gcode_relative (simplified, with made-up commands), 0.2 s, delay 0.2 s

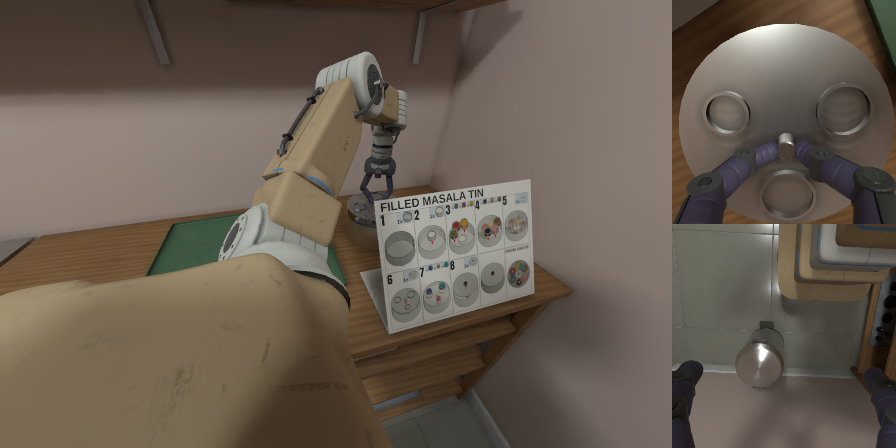R 274 -212 125, 0 0 -100, 0 100 0, 126, tips 0 -74 146, 0 74 147. L 345 675 136, 0 0 -100, -89 45 0, 9, tips 0 15 145, 0 -11 146. Base. Head 75 35. Camera 47 87 500, 21 78 -58, 96 -27 0

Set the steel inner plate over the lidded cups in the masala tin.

T2 G91 G1 X1.5 Y-1.8 Z-8.3 A0.0 B0.0 C0.0 S0.0
